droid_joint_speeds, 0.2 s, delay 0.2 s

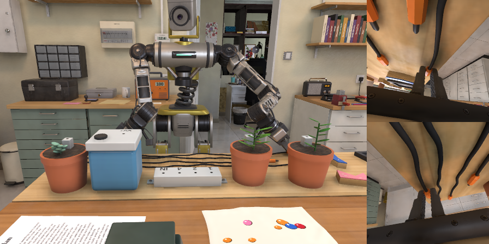R joints 19 -7 -7 86 -49 -106 -95, 450 -285 862, 2 -68 -73, 100 1 2, 12. L joints 32 41 -46 89 13 -109 -63, 441 409 860, 1 67 -74, -100 -1 -2, 12. Torso joints 471. Base. Camera 1290 -36 1206, -96 3 -26, 3 100 1

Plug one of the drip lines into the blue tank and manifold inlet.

[0.06, -0.02, -0.08, 0.32, -0.19, -0.10, 0.10, 1.00, 0.82, 0.34, -1.02, 0.34, 0.66, -0.17, 1.01, 1.00, 0.001, 0.000, 0.000, 0.00]
